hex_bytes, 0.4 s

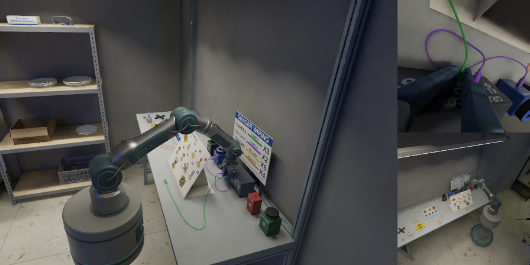R 196 903 1290, -9 94 32, -31 -33 89, 12. Base. Camera 957, 1 43 90, 100 -3 0

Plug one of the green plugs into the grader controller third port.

800800800800800800FFF800800800
